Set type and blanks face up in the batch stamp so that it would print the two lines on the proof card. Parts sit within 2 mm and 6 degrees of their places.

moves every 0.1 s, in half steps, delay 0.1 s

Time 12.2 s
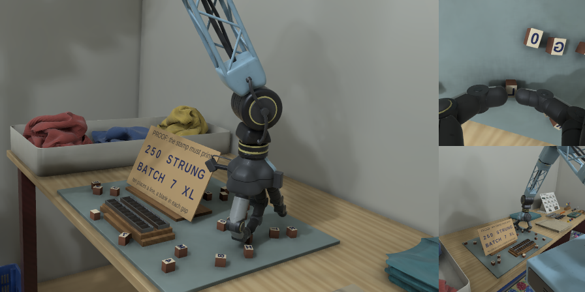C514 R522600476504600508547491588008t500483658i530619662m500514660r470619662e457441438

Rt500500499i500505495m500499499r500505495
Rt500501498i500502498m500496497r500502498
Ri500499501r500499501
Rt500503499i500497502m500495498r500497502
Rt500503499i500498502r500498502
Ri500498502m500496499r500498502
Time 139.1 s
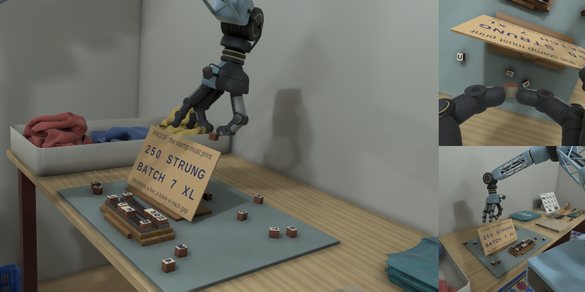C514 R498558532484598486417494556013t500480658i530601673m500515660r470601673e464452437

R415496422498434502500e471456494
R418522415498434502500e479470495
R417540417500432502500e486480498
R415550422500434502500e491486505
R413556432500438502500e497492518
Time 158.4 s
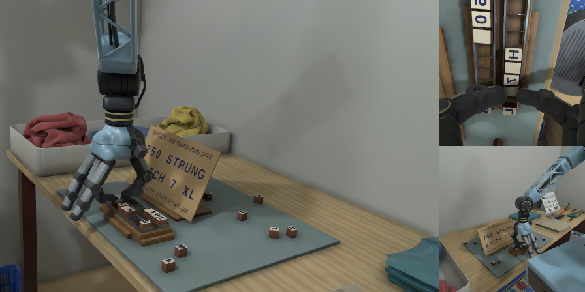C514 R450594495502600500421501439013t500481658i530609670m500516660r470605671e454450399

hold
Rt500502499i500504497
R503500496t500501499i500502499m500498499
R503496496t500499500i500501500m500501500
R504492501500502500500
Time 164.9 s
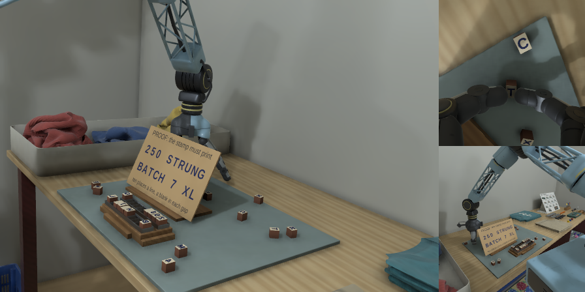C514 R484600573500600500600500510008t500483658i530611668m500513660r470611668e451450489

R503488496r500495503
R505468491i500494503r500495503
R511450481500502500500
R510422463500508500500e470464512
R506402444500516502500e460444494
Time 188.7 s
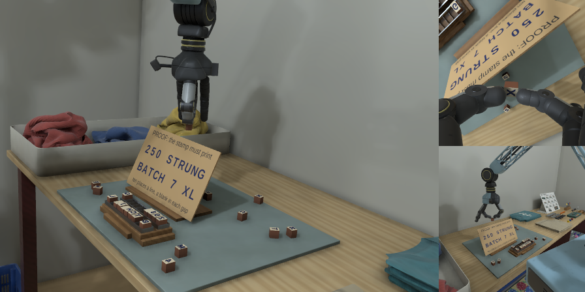C514 R483555539502600499496501600013t500480658i530601674m500516660r470599674e443425444

R466502418499406504500e502502472
R466518420498406502500e512512475
R460534427498406502500
R453546436500406502500
R446552443500406502500
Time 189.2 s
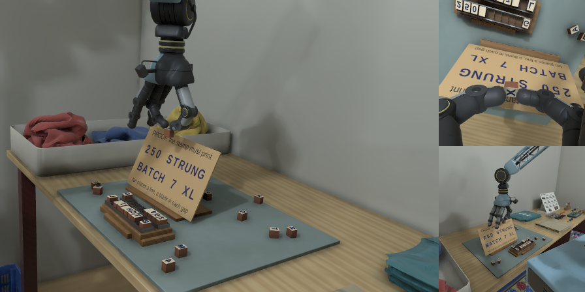C514 R472558519502600499420502560013t500480658i530601674m500516660r470600674e441425421

R437554446498408502500e531530511
R433558449498408502500
R431568449500408502500
R433574449500410502500e544538531
R446576454500422502500e549542540
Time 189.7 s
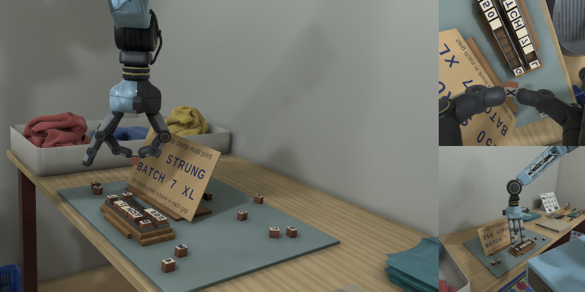C514 R454573506502600499403502477013t500480658i530601674m500516660r470600674e445434407

R464570458500440502500e549538552
R482554471500460502500e543528561
R499536482500478500500e539520566
R503522490500492500500
R505512495
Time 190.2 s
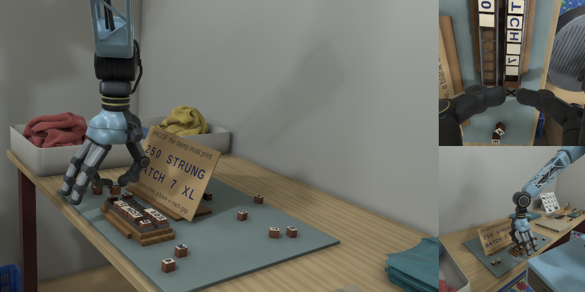C514 R447588498502600500421501439013t500480658i530601674m500516660r470600674e451444402

hold
R504504499
hold
hold
hold
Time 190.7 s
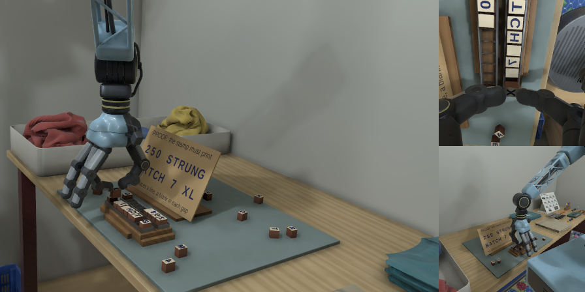C514 R447589498502600500421501439013t500480658i530601674m500516660r470600674e452445402

hold
R503504496502500498500
R503508496505500497500
R503510496503500496500t500504498i500499500m500496499
R505512497
R502512498
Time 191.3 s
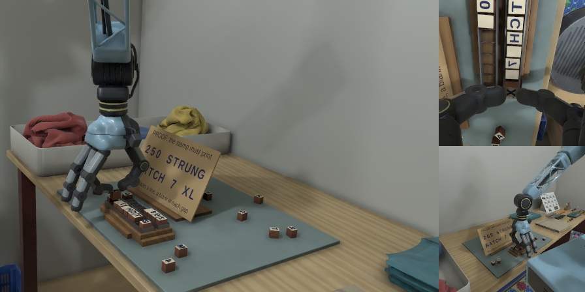C514 R447590498504600502421504439013t500480658i530600674m500516660r470600674e452444402

R502510498
R503508496
hold
hold
hold
R504502499500500502500
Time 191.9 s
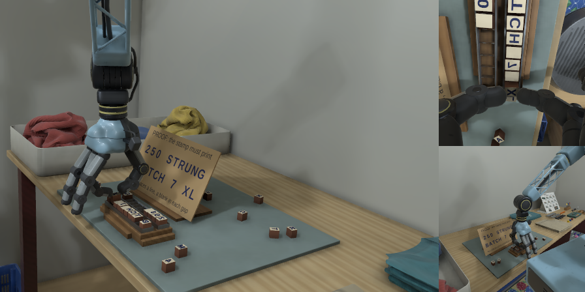C514 R447591498504600502421504439013t500481658i530600674m500516661r470600674e453445403

R504502499497500506500
R504504499497500506500
R506508499
R504510499
R502512498
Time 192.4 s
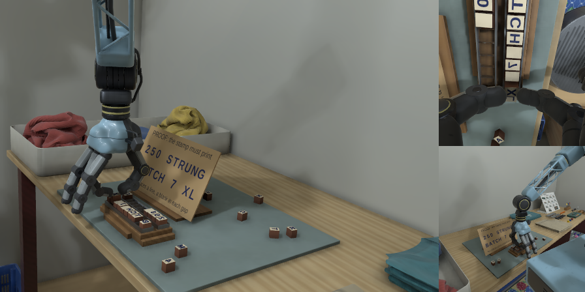C514 R448592498502600500421501439013t500481658i530600674m500517661r470600674e454447403

R502512498
R504512499
R504510499
hold
R501500496
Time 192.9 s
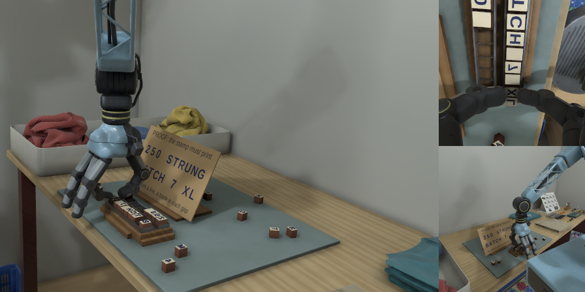C514 R448594498502600500421501439013t500481658i530600674m500517661r470600674e455448404

hold
R502500498
hold
Rm500494497
hold
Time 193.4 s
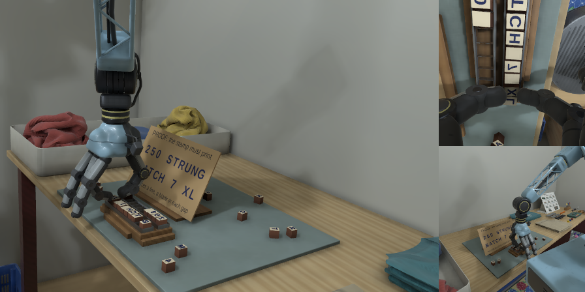C514 R447594498502600500421501439013t500481658i530600674m500517661r470600674e455448404

R505502497t500502499m500495498
Rt500501499m500498499
R505500497t500499500m500501500
R504498499
R502494498t500499500m500502500
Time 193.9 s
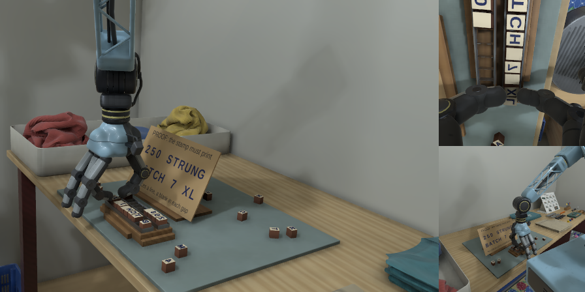C514 R448594498502600500421501439013t500481658i530600674m500517661r470600674e455448404

R497484510500504500500t500496500i500510494m500504500r500510494
R489476523500512500500t500497500i500517489r500517489
R475478545500532502500i500519488m500502499r500519487
R466488562500552502500i500515490r500515490e528488640
R463494571500562502500i500509493r500510493e527492658
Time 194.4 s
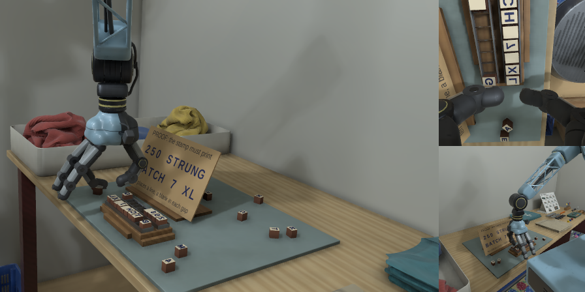C514 R443589506502600500411502454020t500478658i530618663m500520660r470617663e453443409

R461500569500564502500i500504496r500505496e525496659
R462502567500564500500i500502498e519500659
R464508565500560500500r500501499e517506658
R466514564502552500500i500503497r500504497e515514656
R472520550502536500500i500505496
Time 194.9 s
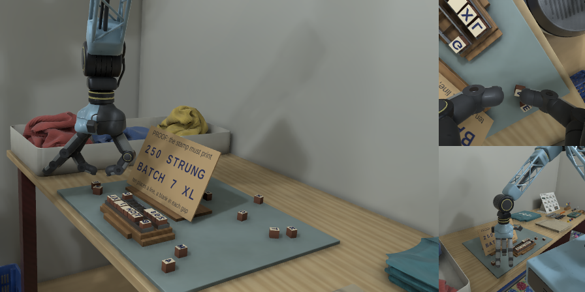C514 R434589523502600499400502505020t500477658i530621661m500520660r470621660e456441432

R484522528r500502498
R494518511
R502510502502500502500
R504504499
hold
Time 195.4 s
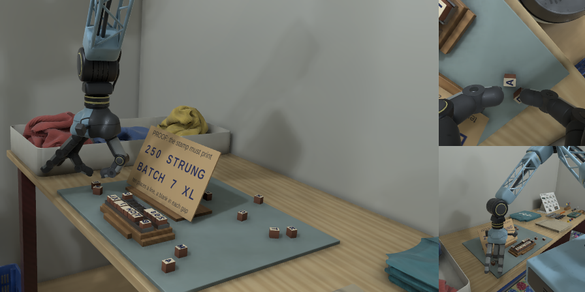C514 R429593531502600499402502521020t500477658i530623659m500520660r470625657e458443444

hold
hold
hold
R507502497
hold
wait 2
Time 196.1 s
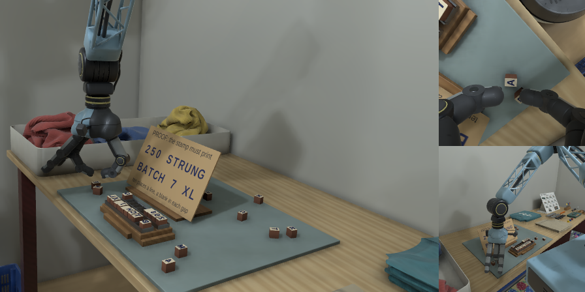C514 R429593531501600500402501521020t500477658i530623658m500520660r470625657e458443443

R504514499
R506526499
R506530499
R505526497
R503520496
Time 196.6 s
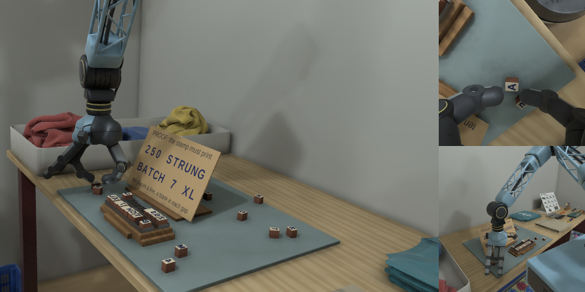C514 R430597531501600499402501521020t500477658i530623658m500520660r470625657e460446445

R503516496
R504510499
R504506499
hold
R503502496
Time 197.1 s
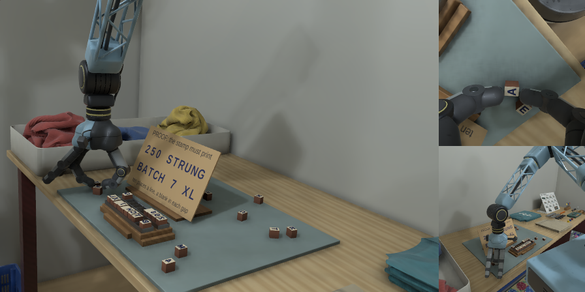C514 R430600531501600500402501521020t500477658i530623658m500520660r470625657e461448447

R503502496t500502500i500502498m500498500
Rt500505500m500495500
hold
Rt500504500i500502498m500495500
Rt500499500m500499500
Rt500500499i500501499m500497498r500498502
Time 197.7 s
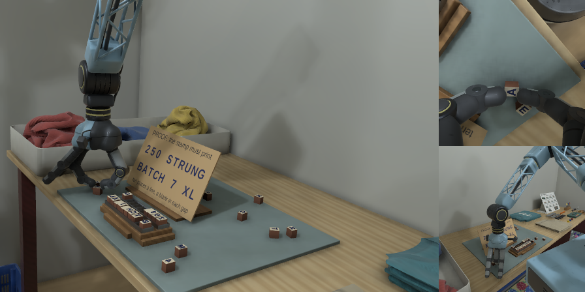C514 R430600531501600500402501521013t500481658i530622659m500517660r470625657e461448447

Rt500502498i500497502m500495497r500493506
Ri500494505m500496498
Ri500494505r500493506
Ri500496503r500492506
Rt500503499i500497502r500492506
Rm500495498
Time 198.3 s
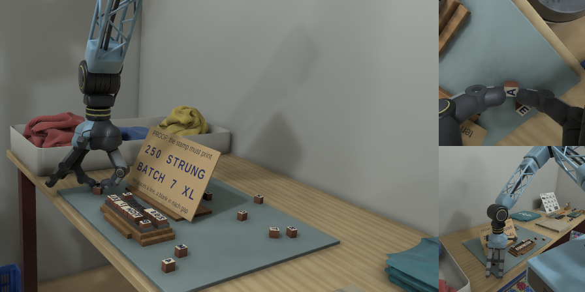C514 R430600531501600500402501521013t500480658i530614666m500516660r470618663e461448447

R504496499i500497502r500494504e503516561
R505486497i500496502e500510557
R505470495500498500500e493494549
R510456487500496500500i500496502r500497502e484482538
R523442467500486500500i500495503e481474507
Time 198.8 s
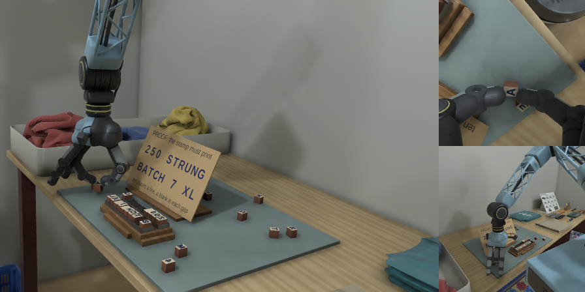C514 R430597531501600499402501520013t500480658i530608670m500516660r470608670e460446445

R539436443500474500500i500494503r500498501e480472475
R552450423500464500500e486482459
R560472412500460502500e492496456
R567486407500456502500i500498501r500498501e496506457
R567492403500452500500e498510457
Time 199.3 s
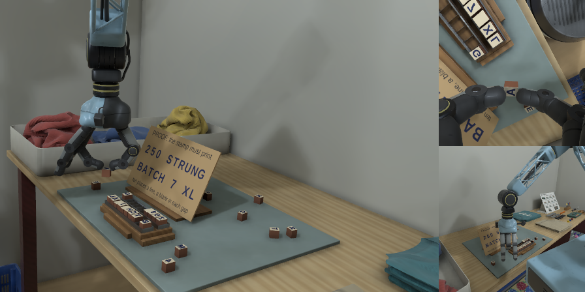C514 R439583516502600500400502495013t500480658i530601673m500516660r470605672e452438420

R566498399500450500500e496512459
R566504399498450500500r500498501e498514461
R568510399498454500500e497516467
R567512401500458500500e496512473
R558518414500470500500r500498501e501508490
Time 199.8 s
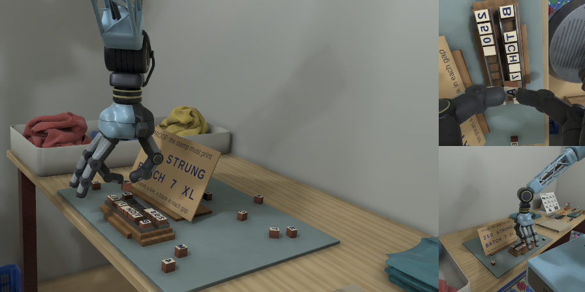C514 R456582490501600500412501452013t500480658i530600674m500516660r470603673e445443390

R544522434498482500500e512504514
R529524458498492500500e523502536
R517524478e531496551
R508520489e533490560
R505514497e533486564
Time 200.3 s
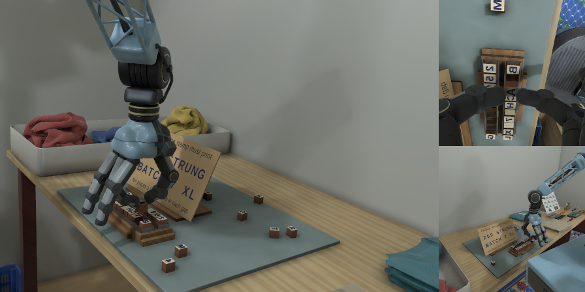C514 R466587474501600500421501439013t500480658i530600674m500516660r470601674e442449377

Re531484563
R502504498
R502504498
hold
hold
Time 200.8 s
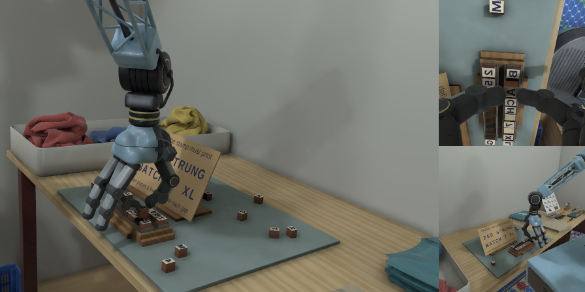C514 R466589474501600500421501439013t500480658i530600674m500516660r470601674e443450378

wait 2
R502504498
R500506498500500500500
R500508498
R500510498
R502514498t500504498m500496499r500499500
R502514498
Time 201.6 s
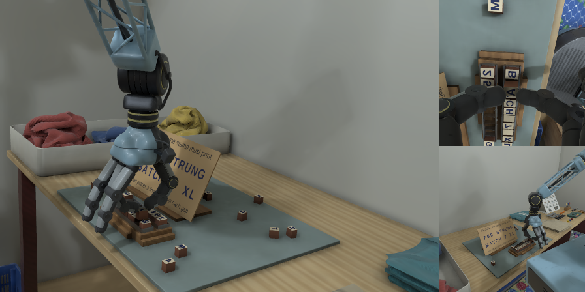C514 R466590474502600500421501439013t500480658i530600674m500516660r470601674e443450378

R502510498
hold
hold
hold
R504502501
R504504501
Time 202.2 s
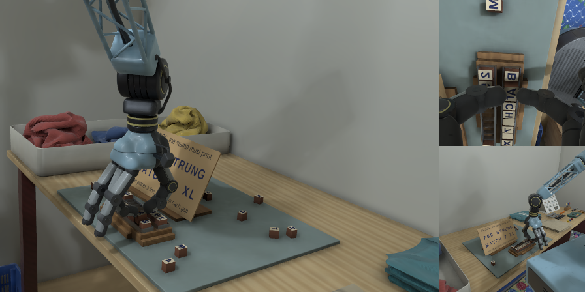C514 R466592474502600500421501439013t500481658i530600674m500516661r470600674e444451379

R504506501
R502508498
R502510498
R502510498
R504510499
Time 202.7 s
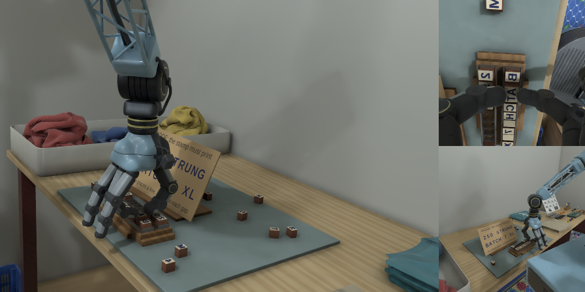C514 R466593474502600500421501439013t500481658i530600674m500516661r470600674e445452379

R502500498
R502496498
hold
hold
hold
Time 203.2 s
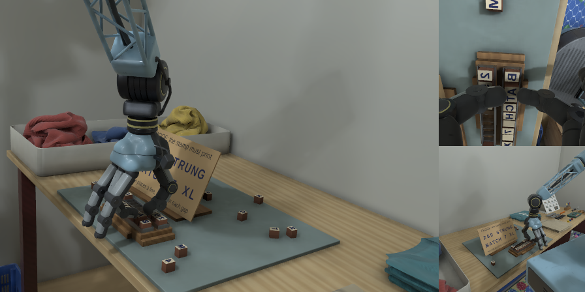C514 R466593474502600500421501439013t500481658i530600674m500517661r470600674e445451379

hold
R504494499
R504486499t500502499m500494497
R502484498
R502490498
R502494500
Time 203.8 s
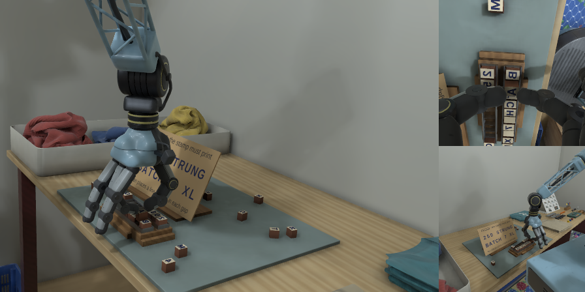C514 R466590474502600500421501439013t500481658i530600674m500516661r470600674e443450379

hold
R502500498
hold
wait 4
R502504498
hold
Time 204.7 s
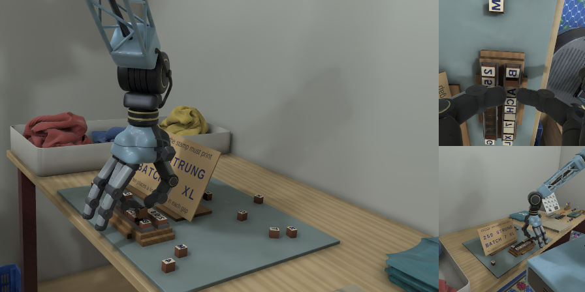C514 R466589474502600500421501439013t500481658i530600674m500516661r470600674e443449379

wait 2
R502504498500500502500
R502506498499500504500
R502508498
R502510498
R502512500
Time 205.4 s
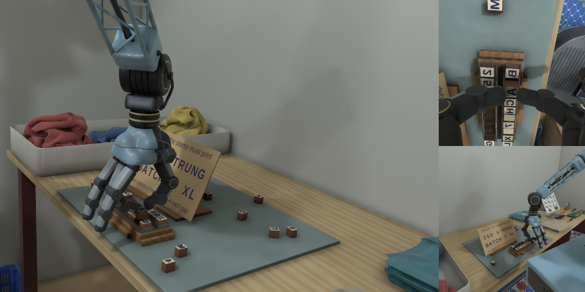C514 R466590474500600500421500439013t500481658i530600674m500516661r470600674e443450379

R502512498
R502510498
hold
hold
hold
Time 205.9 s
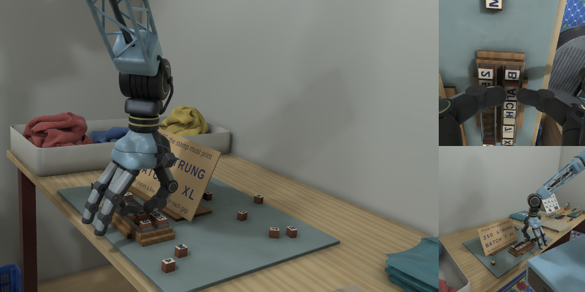C514 R465592474500600500421500439013t500481658i530600674m500516661r470600674e445451380

hold
R505504497
R505506497
R502508498
R502510498
R502510498
R502510498
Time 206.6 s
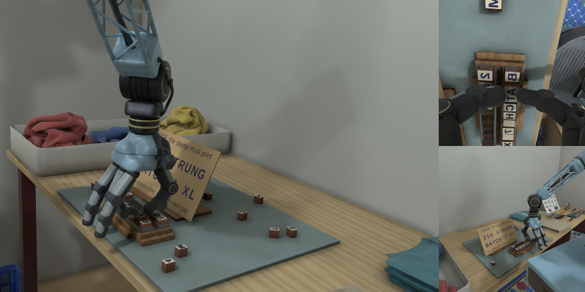C514 R466593474500600500421500439013t500481658i530600674m500516661r470600674e445452380

R502508498
R502508498
Re529494551
hold
hold
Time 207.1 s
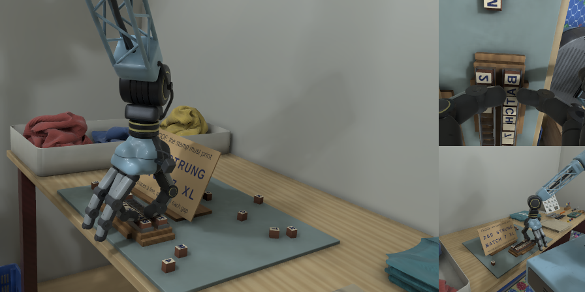C514 R466594474500600500421500439013t500480658i530600674m500516660r470600674e446453380

R502502500t500502499m500496497
R502500500t500501500m500499499
R504496499t500499500m500501500
R506492499
R518480501
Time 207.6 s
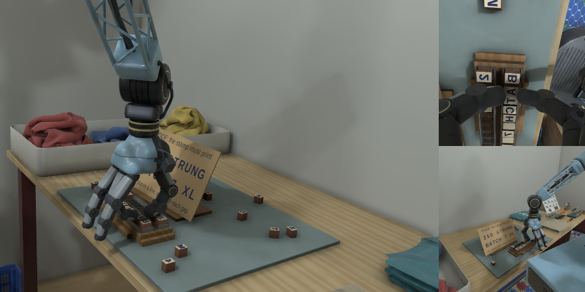C514 R466594474500600500421500439013t500480658i530600674m500516660r470600674e446453380

R538470504t500497500i500510494m500503500r500510494
R575472509500506502500t500498500i500516490m500503500r500517489
R608480518500512502500t500499500i500519488r500519488e546508570
R624488523497514504500i500515490r500514490e559522578
R626494521497516504500i500509493r500508493e564524586
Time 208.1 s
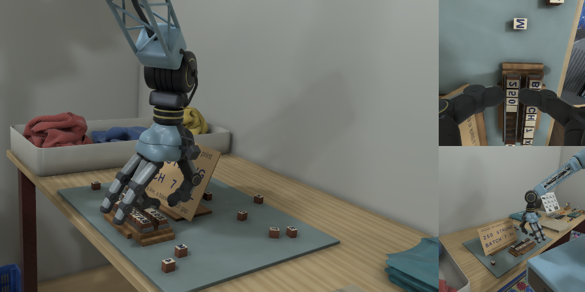C514 R480587476500600500418499443018t500478658i530615665m500519660r470615664e447454381

R628500521497520504500i500504496r500504496e563522592
R630504522498520502500i500503497r500503497e562524598
R630506522498520502500i500504497r500502498e561528602
R630506522496518501500i500503497e559532606
R628512521496518501500i500503497e556536610
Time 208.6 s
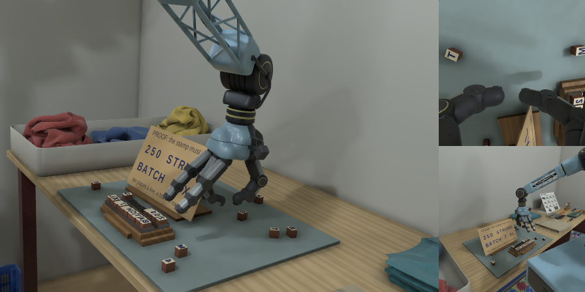C514 R514586482495600498410494457018t500478658i530622660m500519660r470624657e460467392

R624516521498516502500r500501500e552538611
R607520516498510500500e543532604
R585526513498506498500e533526592
R553528508e524516572
R530526504
